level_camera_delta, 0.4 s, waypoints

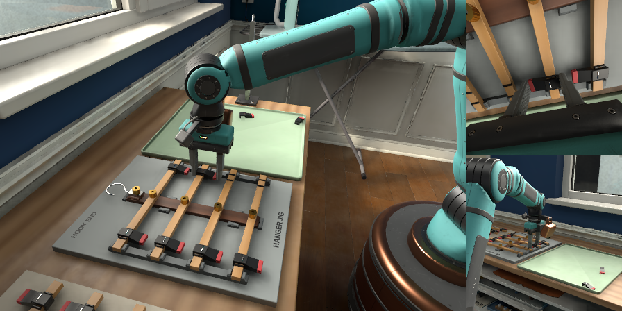R -43 428 581, 0 100 0, -97 0 23, 49. Base. Camera 467, 2 55 84, 100 -4 0

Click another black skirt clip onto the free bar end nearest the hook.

R500497500500500500490 B500500500
